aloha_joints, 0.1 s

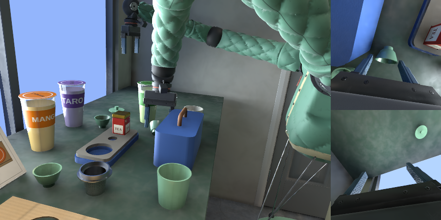R joints 100 21 -83 69 94 -103 49, 939 -61 254, 0 0 -100, 0 100 0, 110. L joints -48 135 35 126 99 -67 -10, 606 291 29, -5 20 -98, 97 24 0, 71. Torso joints 478. Camera 285 1015 327, 36 -89 -29, -92 -40 6
[-0.840, 2.362, 0.609, 2.206, 1.728, -1.177, -0.182, 0.65, 1.739, 0.371, -1.451, 1.205, 1.649, -1.790, 0.851, 1.00, 0.478]

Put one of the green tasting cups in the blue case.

[-0.842, 2.361, 0.609, 2.207, 1.728, -1.176, -0.182, 0.46, 1.739, 0.371, -1.451, 1.205, 1.648, -1.790, 0.851, 1.00, 0.478]
